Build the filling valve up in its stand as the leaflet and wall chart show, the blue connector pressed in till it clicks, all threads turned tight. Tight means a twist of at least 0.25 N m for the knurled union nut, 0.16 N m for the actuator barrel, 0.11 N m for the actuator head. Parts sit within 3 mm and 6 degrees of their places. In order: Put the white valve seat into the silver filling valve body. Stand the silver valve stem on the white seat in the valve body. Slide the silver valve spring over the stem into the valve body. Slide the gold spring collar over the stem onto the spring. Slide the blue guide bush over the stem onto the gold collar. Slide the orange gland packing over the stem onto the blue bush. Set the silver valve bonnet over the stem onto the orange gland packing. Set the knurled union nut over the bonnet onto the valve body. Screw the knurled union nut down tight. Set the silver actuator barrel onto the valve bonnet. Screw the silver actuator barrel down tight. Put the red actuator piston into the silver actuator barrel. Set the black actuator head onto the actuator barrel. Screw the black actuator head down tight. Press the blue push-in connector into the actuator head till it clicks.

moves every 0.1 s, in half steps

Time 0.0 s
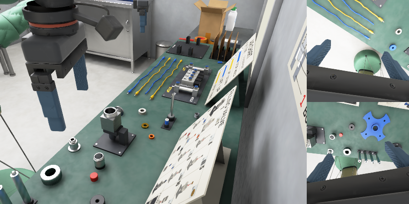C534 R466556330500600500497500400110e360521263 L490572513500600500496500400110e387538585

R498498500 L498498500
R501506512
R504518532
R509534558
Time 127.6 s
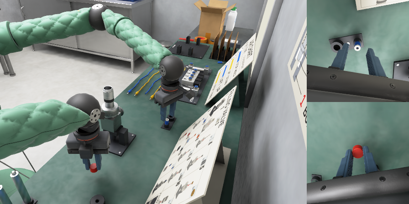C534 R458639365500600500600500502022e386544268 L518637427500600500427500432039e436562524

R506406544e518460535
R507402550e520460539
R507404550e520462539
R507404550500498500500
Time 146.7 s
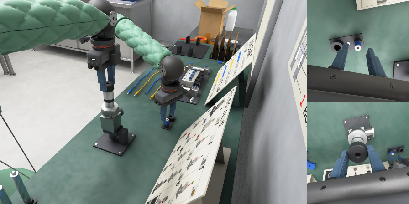C534 R466591407500600500536499593040e401523298 L518637428500600500427500432039e436562523

R496498502500612500500
R498498502500614500500e493468526
R498498502500612500500
R498498502500612500500e490460533
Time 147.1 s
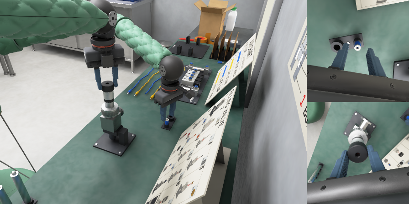C534 R466591407500600500596500528040e397514302 L518637428500600500427500432039e436562523

R498498502500614500500
R498498502500606500500
R498496502500568500500
hold
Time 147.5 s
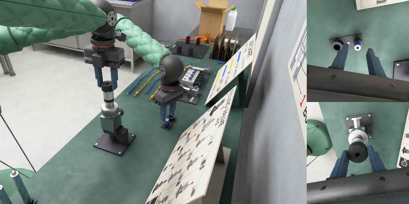C534 R466591407500600500595500469040e393505307 L518637428500600500427500432039e436562523

hold
hold
R498496502500500500510
hold
hold
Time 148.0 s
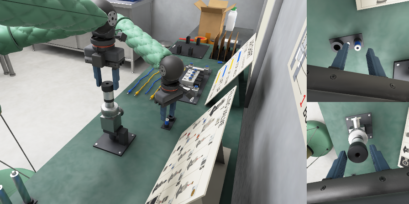C534 R466591407500600500595500468050e393505307 L518637428500600500427500432039e436562523

hold
R498498500500492500500
R496498500500454500500
R498498500500414500500e531548484
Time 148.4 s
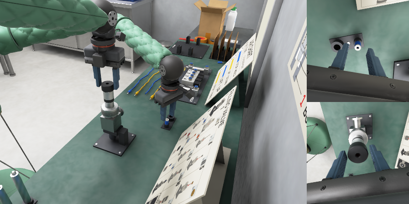C534 R465591407500600500598500482050e394507306 L518637428500600500427500432039e436562523

R498498500500394500500
R498498500500388500500
R498496500500390500500e533554484
R498496502500388500500
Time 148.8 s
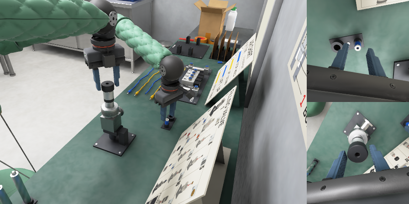C534 R466591406500600500582500558050e399517301 L518637428500600500427500432039e436562523

R496496504500390498500
R498500500500390498500e528552491
R498498500500390500500
R498496502500388500500
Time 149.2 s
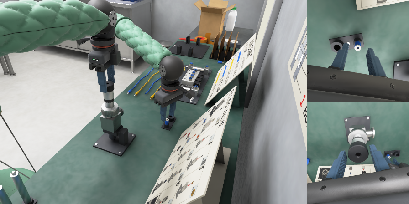C534 R466591407500600500514500599050e402526297 L518637428500600500427500432039e436562523

R498498502500388500500e526546497
R498498502500388500500
R496498502498390500500
R498498500500388500500e522544501
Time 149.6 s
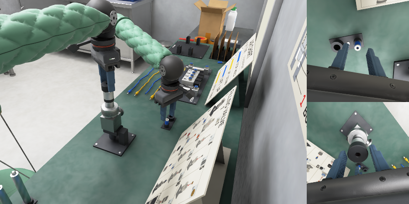C534 R466591407500600500445500584050e406534295 L518637428500600500427500432039e436562523

R498498500500388500500
R498496502500390500500
R496498502500390500500e522540503
R498498502500390500500
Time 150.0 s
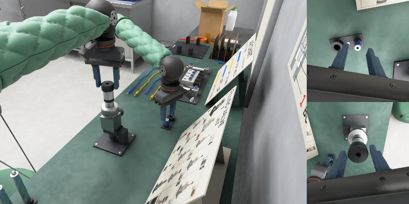C534 R466591407500600500400500507050e409541294 L518637428500600500427500432039e436562523

R498496502500390498500
R498498502500390500500e518538505
R498498500500388500500
R498496502500390500500e516534505
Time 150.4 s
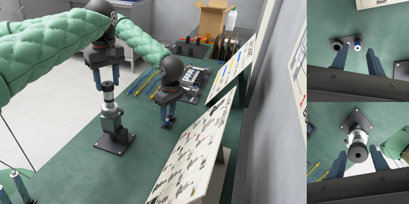C534 R466591407500600500420500440050e411547293 L518637428500600500427500432039e436562523

R496498502498388500500
R496496502498388500500
R498498502500390500500e514534505
R498498500500390500500
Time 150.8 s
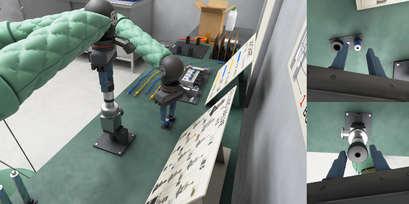C534 R466591407500600500489500401050e413553294 L518637428500600500427500432039e436562523

R498496502500386500500
R498498502500396500500e514532507
R498498502500434500500
hold
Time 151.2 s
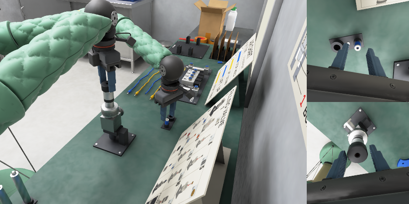C534 R466591407500600500563500422050e414558294 L518637428500600500427500432039e436562523

hold
R498496502500500498460
R498496502500500498460
R498498500500500500460
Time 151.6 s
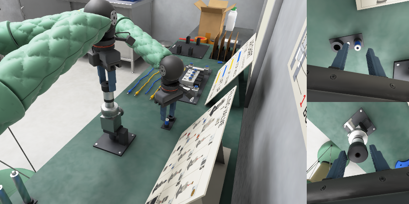C534 R466591407501600500564500423050e414558294 L518637428500600500427500432039e436562523

hold
hold
hold
R498496502500500500460
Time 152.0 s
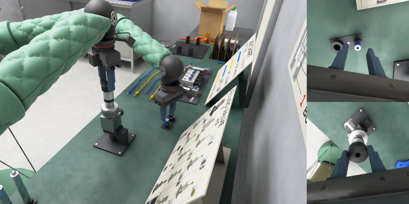C534 R466591407500600500564500423040e414558294 L518637428500600500427500432039e436562523

hold
R498496502500508500500
R498496502500546500500
R498496500500588500500e498486504
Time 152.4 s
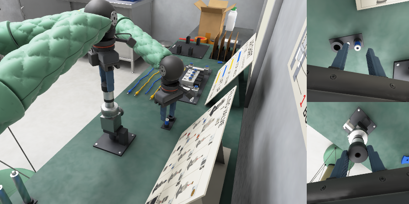C534 R466591407500600500546500411040e414557294 L518637428500600500427500432039e436562523

R498496500500608500500
R498496500500610500500
R498496500500612500500e498480506
R498496500500614500500
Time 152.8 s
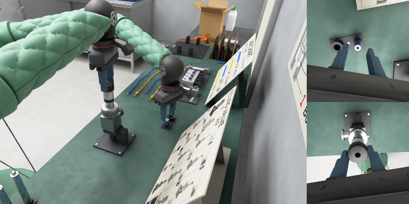C534 R466591407500600500467500406040e412552293 L518637428500600500427500432039e436562523

R498496500500614500500e496478506
R498496500500610500500
R498496500500612500500e496478508
R498496500500612500500
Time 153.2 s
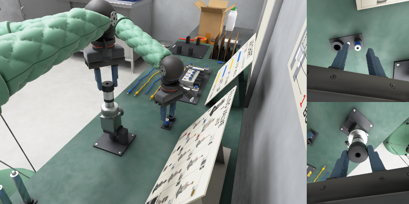C534 R466591407500600500408500460040e410546294 L518637428500600500427500432039e436562523

R498496500500610500500e496478508
R498496500500612500500
R498496500500614500500e497474510
R498496500500612500500
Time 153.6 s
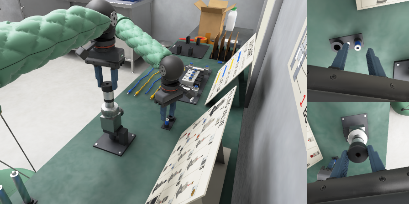C534 R466591407500600500405500530040e408539294 L518637428500600500427500432039e436562523

R498496500500612500500
R498496500500612500500e495472514
R498496500500612500500
R498496500500614500500
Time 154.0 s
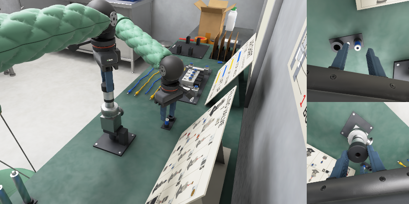C534 R466591407500600500466500594040e405532296 L518637428500600500427500432039e436562523

R498496500500612500500e495470516
R498496500500612500500
R498496502500610500500
R498496502500612500500e493468522
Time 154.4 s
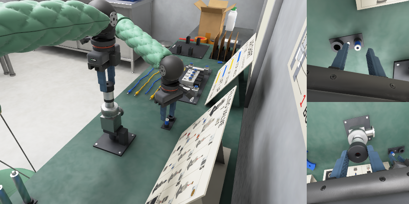C534 R466591407500600500545500589040e402524298 L518637428500600500427500432039e436562523

R498496502500614500500
R498496502500614498500
R498496502500610500500e491464526
R498496502500612500500
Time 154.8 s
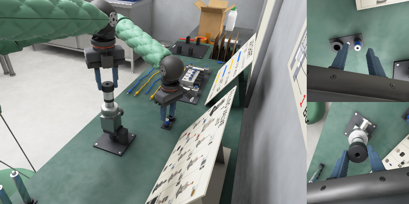C534 R466591407500600500596500527040e398515302 L518637427500600500427500432039e436562523

R498496502500612498500
R498496502500602500500
R498496502500568500500
hold
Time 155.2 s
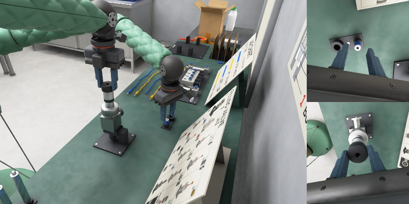C534 R466591407500600500595500468040e394506306 L518637428500600500427500432039e436562523

hold
hold
R498496502500500498511
hold
hold
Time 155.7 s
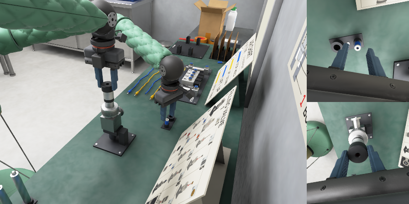C534 R466591407500600500595500468040e394506306 L518637428500600500427500432039e436562523

hold
R498496500500476500500e516516503
R498496500500432500500
R498498500500400500500
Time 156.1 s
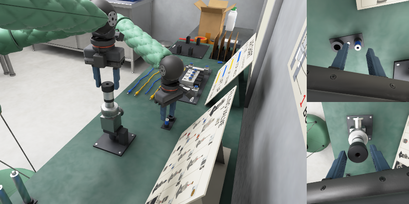C534 R466591407500600500598500480051e395508305 L518637428500600500427500432039e436562523

R498500500500388500500
R498498500500388500500e533554486
R498498500500390500500
R496496502500388498500
